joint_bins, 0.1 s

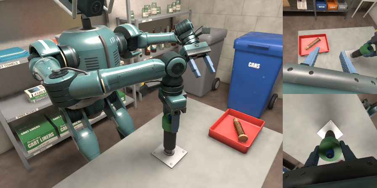R joints 93 13 -85 72 -89 97 -1, 526 -33 147, 1 0 -100, -87 50 -1, 57. L joints 85 61 -66 121 -112 71 40, 514 196 251, 69 -26 -68, -37 -93 -1, 60. Torso joints 326. Base. Camera 805 -431 537, -63 60 -50, 71 70 -4

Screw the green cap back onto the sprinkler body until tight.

128 129 128 130 128 127 172 109 128 128 128 128 128 128 128 140 128 128 128 128
